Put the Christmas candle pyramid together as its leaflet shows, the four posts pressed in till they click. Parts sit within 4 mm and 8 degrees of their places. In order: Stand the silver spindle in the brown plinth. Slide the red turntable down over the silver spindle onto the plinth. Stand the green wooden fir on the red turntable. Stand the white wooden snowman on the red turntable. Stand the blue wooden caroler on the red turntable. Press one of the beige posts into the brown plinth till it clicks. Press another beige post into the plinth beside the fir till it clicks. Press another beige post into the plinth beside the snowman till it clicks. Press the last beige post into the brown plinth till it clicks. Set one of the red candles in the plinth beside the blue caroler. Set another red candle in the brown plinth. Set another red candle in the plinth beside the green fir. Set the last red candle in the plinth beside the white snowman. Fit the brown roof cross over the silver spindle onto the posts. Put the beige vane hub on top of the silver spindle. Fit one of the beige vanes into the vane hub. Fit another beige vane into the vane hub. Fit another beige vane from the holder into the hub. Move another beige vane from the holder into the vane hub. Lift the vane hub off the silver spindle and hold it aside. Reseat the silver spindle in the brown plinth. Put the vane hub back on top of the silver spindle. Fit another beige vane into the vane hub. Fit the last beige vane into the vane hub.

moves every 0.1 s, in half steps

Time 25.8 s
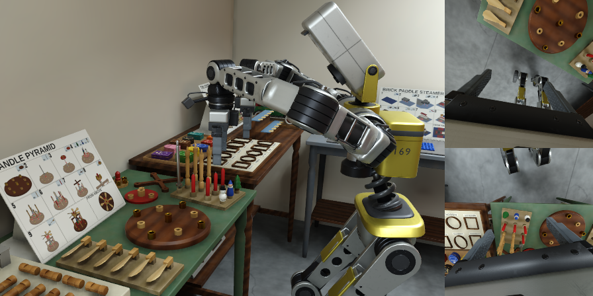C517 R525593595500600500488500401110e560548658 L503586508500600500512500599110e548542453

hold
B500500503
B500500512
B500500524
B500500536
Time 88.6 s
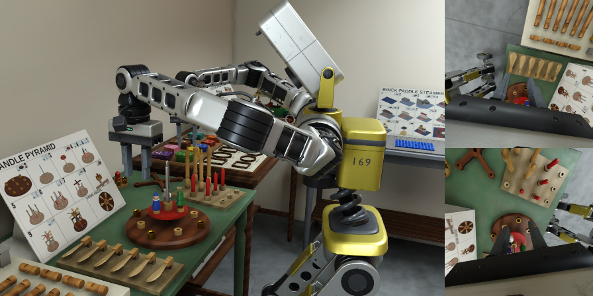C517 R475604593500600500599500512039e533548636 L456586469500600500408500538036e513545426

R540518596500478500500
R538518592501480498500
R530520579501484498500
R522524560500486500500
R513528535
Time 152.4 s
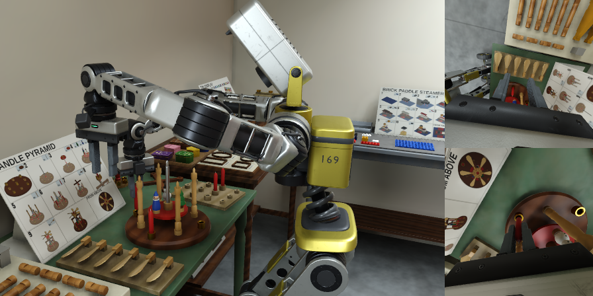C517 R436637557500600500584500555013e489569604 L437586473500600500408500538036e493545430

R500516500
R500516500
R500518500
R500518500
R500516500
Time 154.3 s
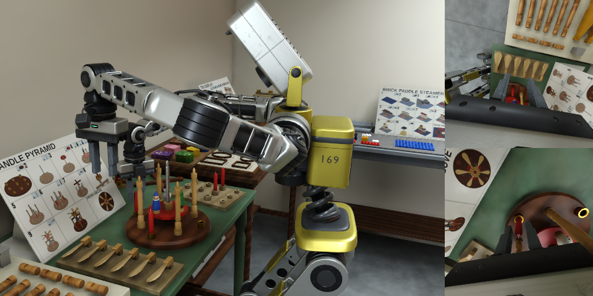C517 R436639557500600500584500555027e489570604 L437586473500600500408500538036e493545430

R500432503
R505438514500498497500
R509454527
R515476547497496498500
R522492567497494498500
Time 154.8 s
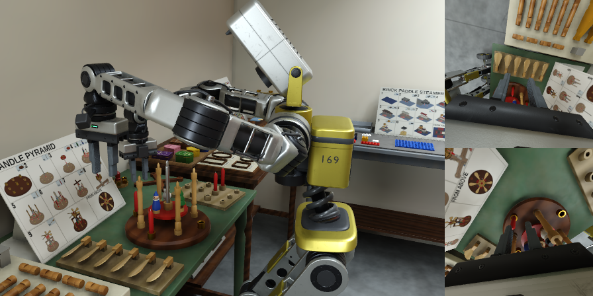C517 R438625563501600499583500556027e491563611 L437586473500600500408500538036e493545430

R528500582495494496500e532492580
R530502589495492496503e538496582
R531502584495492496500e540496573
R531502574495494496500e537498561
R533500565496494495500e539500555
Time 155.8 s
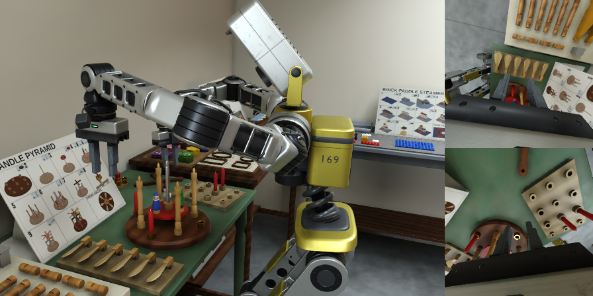C517 R461626601508599491575500567031e514563646 L437586473500600500408500538036e493545430

R566502533496494495500
R571500526496494495500
R578500520496492495500
R588502517495492496500
R593502516495492496500
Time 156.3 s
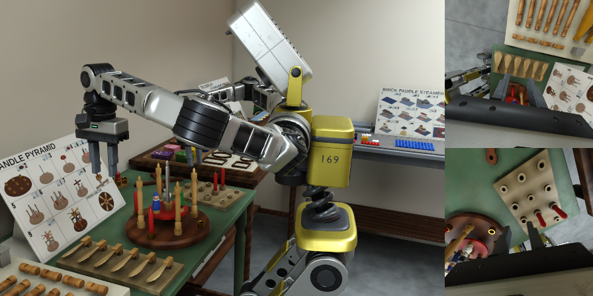C517 R480626607511599488570500571033e531565657 L437586473500600500408500538036e493545430

R593502516496492495500
R579508512496494495500e564506521
R558516509498496496500
R534522506498498496500
R516524502
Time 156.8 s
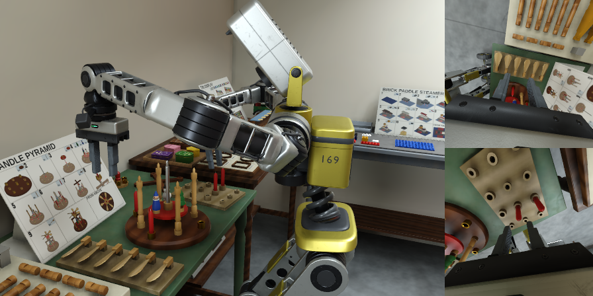C517 R499630610515598486567500574033e546567663 L437586473500600500408500538036e493545430

R504516501
hold
hold
hold
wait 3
R500516500
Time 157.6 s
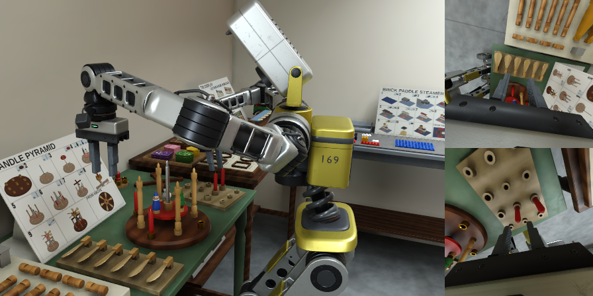C517 R499632610516598486567500574033e546568663 L437586473500600500408500538036e493545430

R498534499502500501500
R500548500
R500554500
R500546500
R500532500
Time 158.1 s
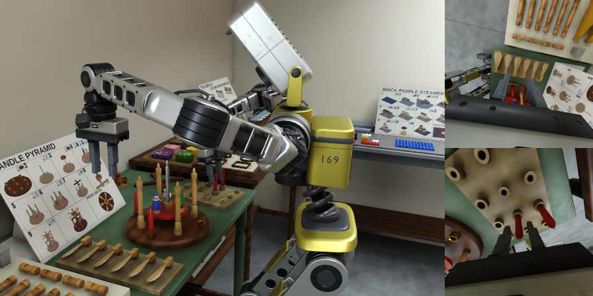C517 R499644610515598486567500574033e544572662 L437586473500600500408500538036e493545430

R500516500
hold
hold
R500500500500500500467
hold
hold
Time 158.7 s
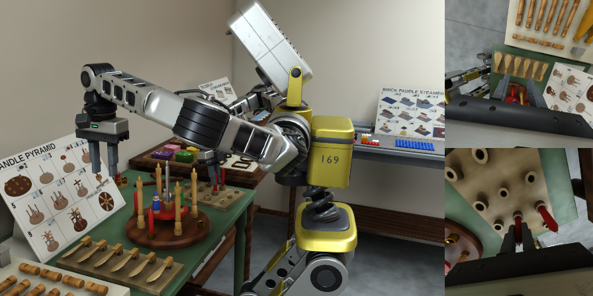C517 R499646610515598486567500574013e544572662 L437586473500600500408500538036e493545430

hold
hold
hold
R500482500
R501464498
R502452491
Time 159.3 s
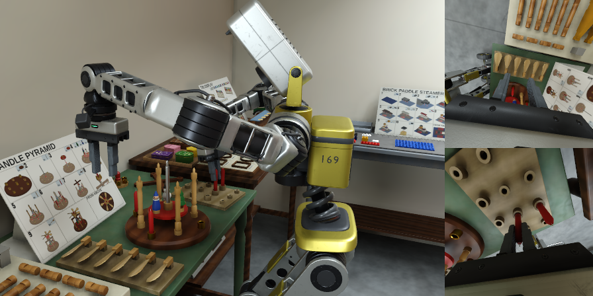C517 R499641610515598486567500574013e545571662 L437586473500600500408500538036e493545430

R503450480
R508462456e478480493
R514478433e460480490
R517486415e442484481
R518490403e426484469
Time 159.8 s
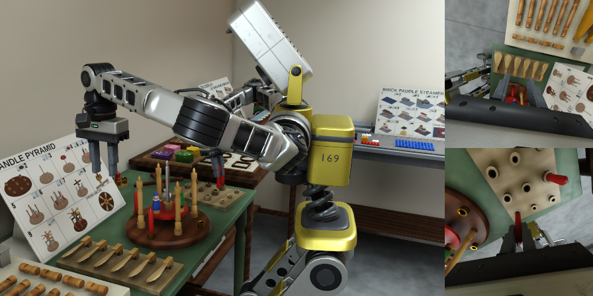C517 R503633593515598487567500574013e536567660 L437586473500600500408500538036e493544430

R514490403
R507488405
R498488408
R489490409
R481490410
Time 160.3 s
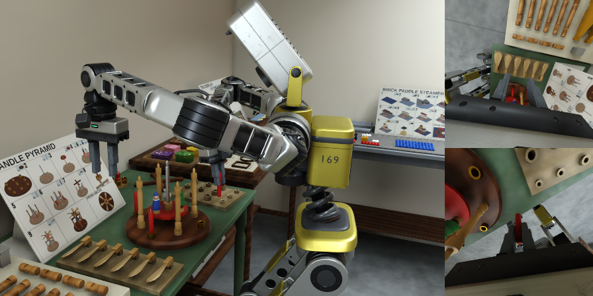C517 R502630567515598487567499574013e513563645 L437586473500600500408500538036e493545430

R472490411
R464490412
R459490416e448488420
R463496426e459496428
R469504441e471502443
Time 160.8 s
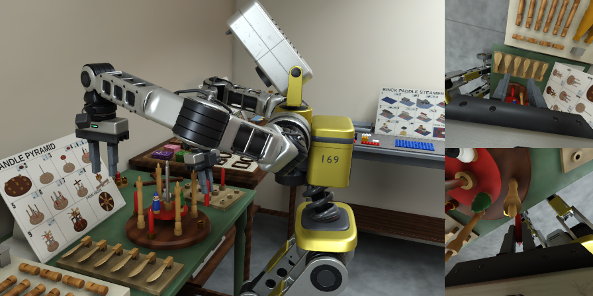C517 R493628544516598487567499574013e496561623 L437586473500600500408500538036e493544430

R479522459e479516459
R485536471e485518471
R491538483e490518480
R495530494e494518491
R498516499
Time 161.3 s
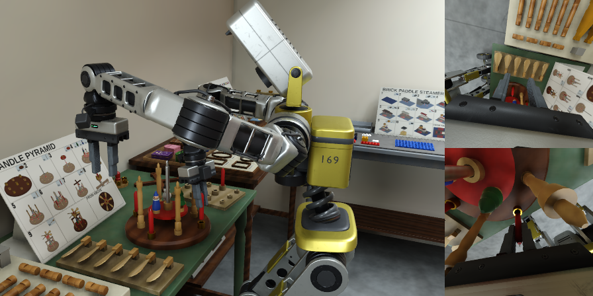C517 R490636538516598486567500574013e493566615 L437586473500600500408500538036e493545430

hold
hold
hold
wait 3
R502506501
R502512501
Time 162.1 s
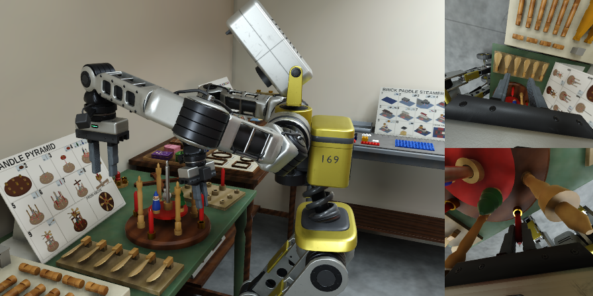C517 R490636538515598486567500574013e492566615 L437586473500600500408500538036e493544430

R500514500
R500514500
R500516500
R500518500
R500518500
